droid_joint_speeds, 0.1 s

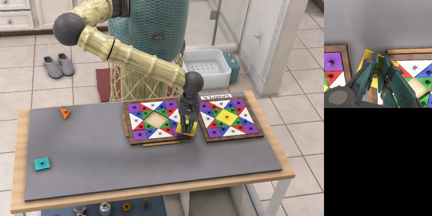R joints 111 23 64 106 104 68 -85, 682 39 928, 2 1 -100, -31 -95 -1, 12. Torso joints 615. Base. Camera 1800 -342 2124, -71 17 -68, 18 98 6

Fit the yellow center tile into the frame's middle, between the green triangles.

[0.17, 0.34, -0.15, 0.51, -0.11, -0.06, 0.58, 1.00, 0.001, 0.000, 0.000, 0.00]
